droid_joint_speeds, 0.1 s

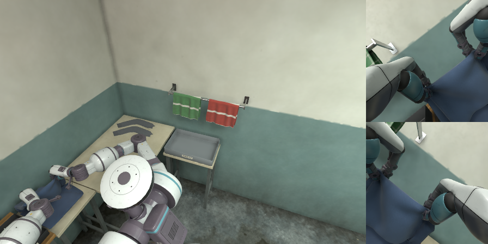R joints 116 44 -79 119 15 -71 73, 841 -67 981, 61 1 -79, 78 14 61, 2, tips 22 42 154, 30 64 155, 8 64 156. L joints -37 132 68 120 16 -62 92, 839 119 983, 62 0 -79, -78 14 -61, 3, tips 22 -43 154, 31 -66 156, 6 -66 155. Torso joints 289. Base. Camera -281 418 2093, 30 -75 -59, -93 -38 1

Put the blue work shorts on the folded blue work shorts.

[-0.11, 0.05, -0.01, 0.15, -0.12, -0.07, 0.06, 1.00, 0.000, 0.000, 0.000, 0.000, 0.000, 0.000, 0.000, 0.000, 0.000, -0.06, -0.05, -0.04, 0.16, -0.13, -0.11, 0.08, 1.00, 0.000, 0.000, 0.000, 0.000, 0.000, 0.000, 0.000, 0.000, 0.000, 0.000, 0.000, 0.000, 0.00]
